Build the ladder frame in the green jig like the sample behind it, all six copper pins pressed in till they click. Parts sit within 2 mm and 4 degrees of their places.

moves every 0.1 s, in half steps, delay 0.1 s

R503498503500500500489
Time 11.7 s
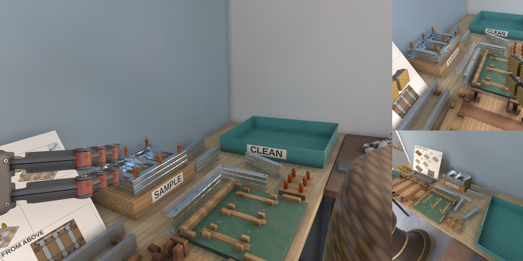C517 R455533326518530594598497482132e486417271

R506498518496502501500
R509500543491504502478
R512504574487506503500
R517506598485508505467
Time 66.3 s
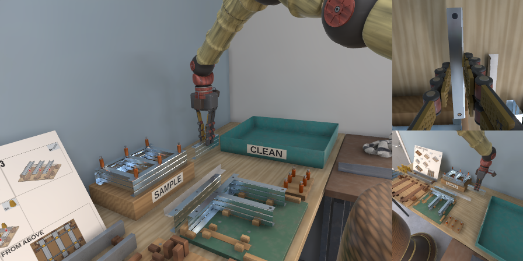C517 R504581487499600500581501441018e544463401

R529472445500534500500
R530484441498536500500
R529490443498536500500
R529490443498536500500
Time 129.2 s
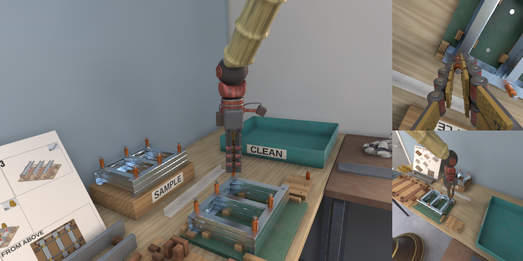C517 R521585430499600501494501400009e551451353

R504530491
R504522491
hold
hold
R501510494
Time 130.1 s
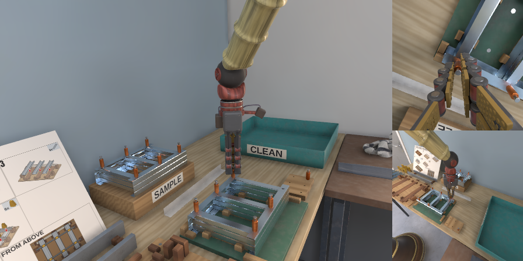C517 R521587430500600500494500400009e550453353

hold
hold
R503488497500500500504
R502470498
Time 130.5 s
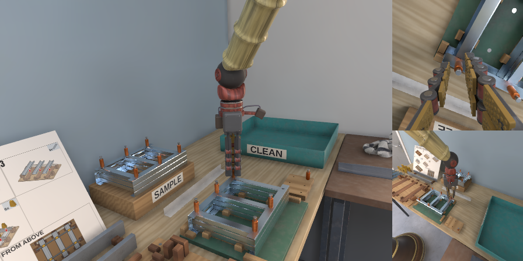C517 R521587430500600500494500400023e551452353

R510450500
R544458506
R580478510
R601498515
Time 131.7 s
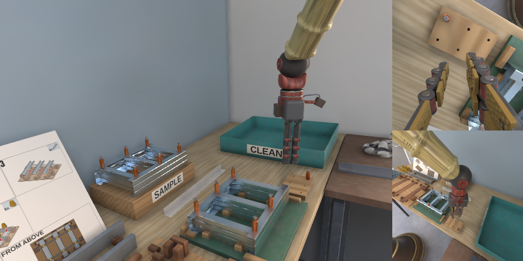C517 R568584438499600500494499400026e575450357

R574524509502498498497
R544536504
R515546499500500500496
R501544496
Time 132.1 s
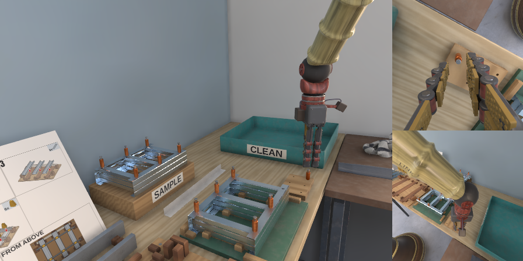C517 R583590441500600500495500400026e583454359

R498534498
R500516498
hold
hold
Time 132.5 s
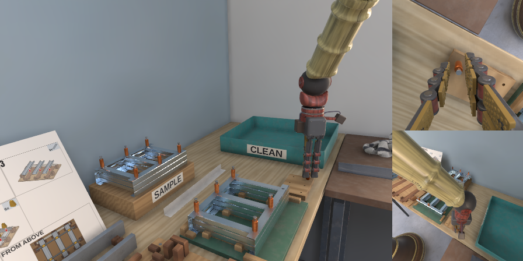C517 R583598441500600499494499400022e583459362

hold
R501498496500500500497
R501498494500500500478
hold
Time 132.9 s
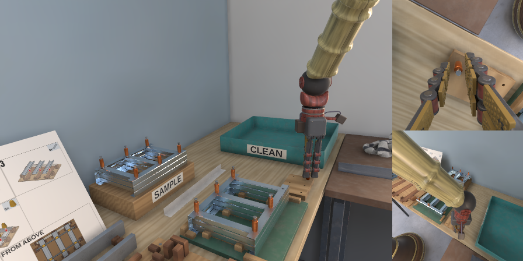C517 R583598441500600500494500400022e583459362

hold
hold
hold
hold
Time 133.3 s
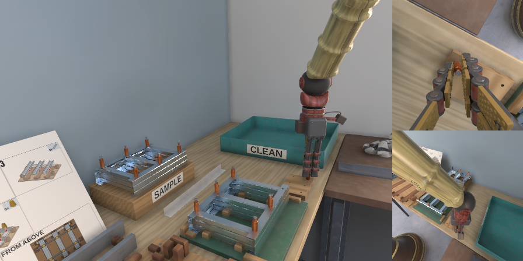C517 R583598440500600500494500400011e583459362

hold
hold
R501490496
R501470496
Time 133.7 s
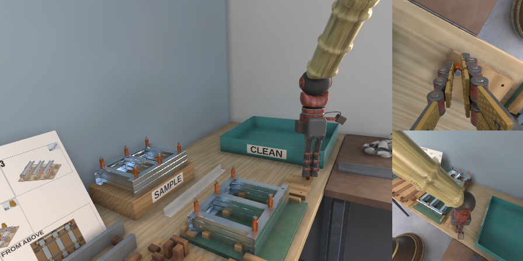C517 R583598440500600500494500400010e583459362

R497446493
R481432477
R463434457
R446452439
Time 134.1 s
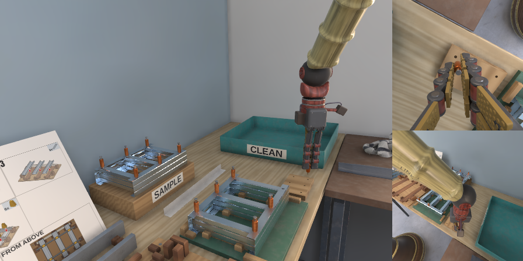C517 R581589438499600500494500400009e582452358

R436472428
R433484425
R436484430
R437484432
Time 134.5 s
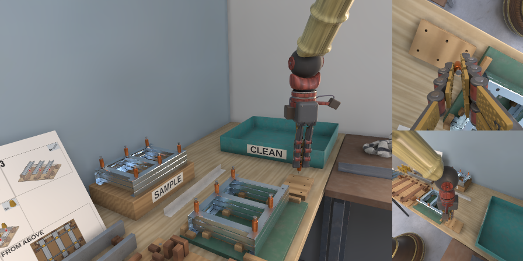C517 R568582425500600500494500400009e575441349

R441484435
R453486444
R467490458
R483492478500500500500
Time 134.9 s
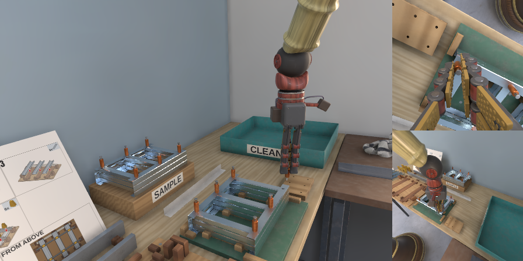C517 R554580410500600500494500400009e568433340

hold
hold
hold
R500506498
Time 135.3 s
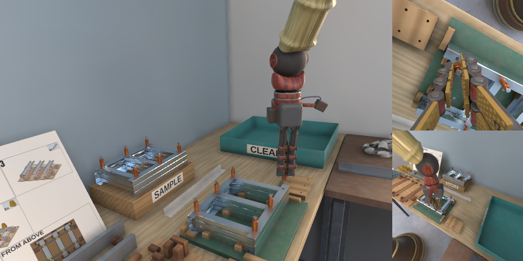C517 R553579409500600500494500400009e568433339

R498516498
R500520498
R500516498
R503512497
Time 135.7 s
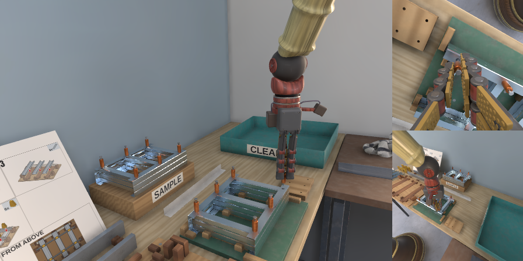C517 R553583409500600500494500400009e567435341

R503510497
R503512497
R501518494
R502524492
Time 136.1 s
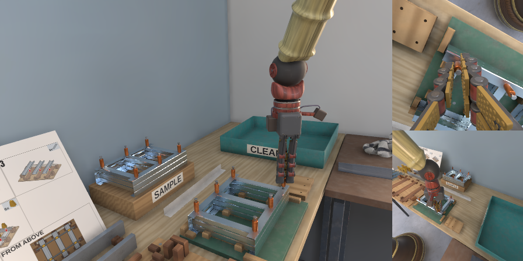C517 R553585409500600500494500400009e567436342

R504526493
hold
hold
R504516491
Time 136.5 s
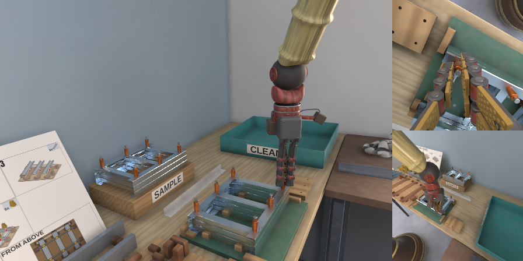C517 R553587409500600501494501400009e567438343

hold
R504514493
R501506496
R498498500498500500513
R498496500
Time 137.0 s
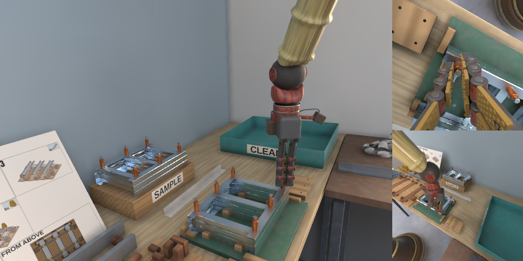C517 R552587409500600500494500400009e567438344

hold
hold
hold
hold
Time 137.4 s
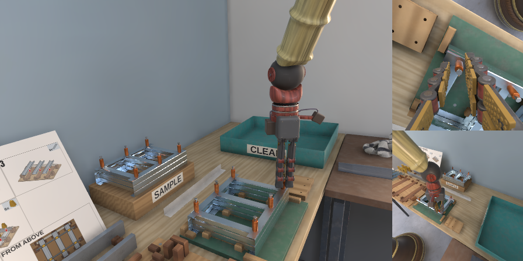C517 R552587410500600500494500400022e566438343

R501492496500500500504
R500472498
R502448498500498498508
R502424498500492492500
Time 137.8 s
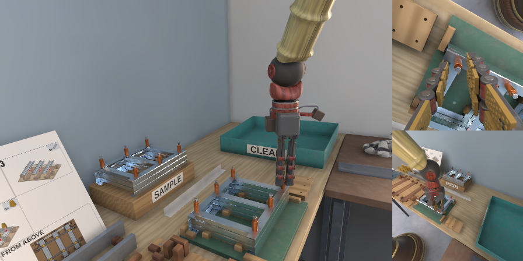C517 R552582410501600500495500400030e567435341

R503412495500486484509
R505412497501482476500
R505422497500478471503
R505434497500478471500
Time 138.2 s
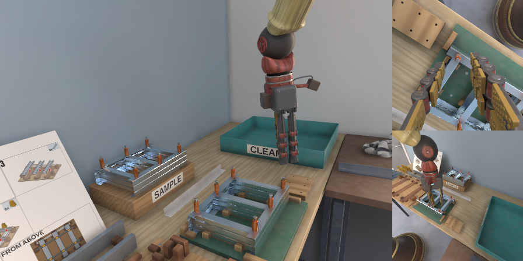C517 R553565409516599502508500400040e564427332

R505442497502478472500
R507446495504478472500
R507450495504478472500
R505458497505482479500
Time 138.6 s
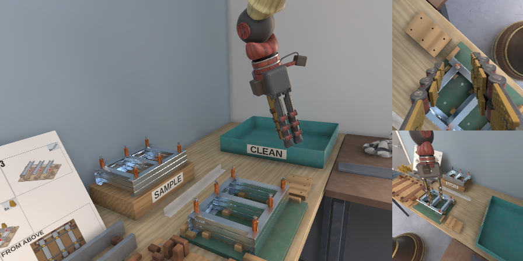C517 R553555409532594507522500402040e561424328

R502468498503488486500
R502482498502494492500
hold
hold
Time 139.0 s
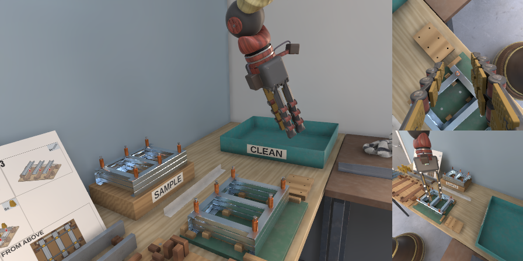C517 R554549409540591512529500404040e558422324

R503498497
hold
hold
R501496494
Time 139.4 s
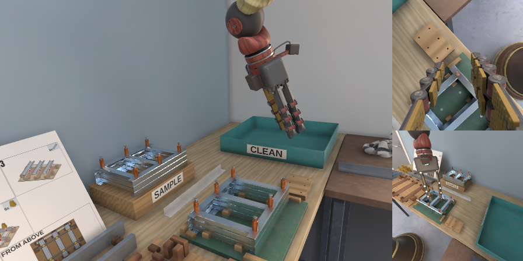C517 R554550409540591512529500404040e558422324

R503498495
hold
hold
hold
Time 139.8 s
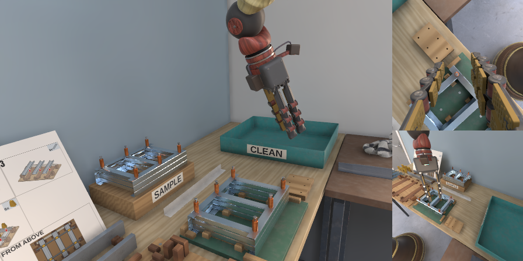C517 R554550408540591512529500404040e558422324

hold
hold
hold
hold
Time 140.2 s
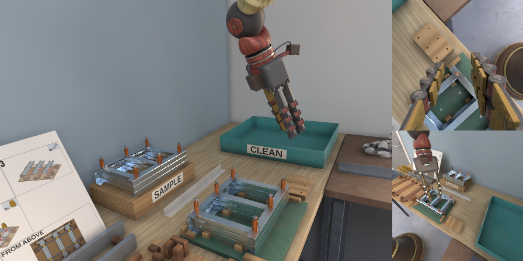C517 R554550408540591512529500404040e558422324

hold
hold
hold
hold
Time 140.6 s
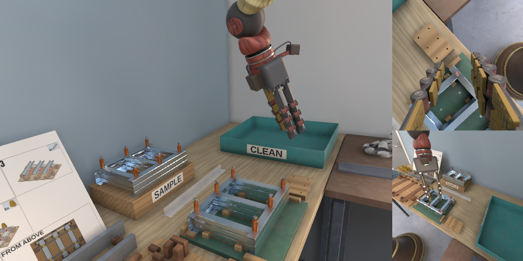C517 R554550408540591512529500404040e558422324

done
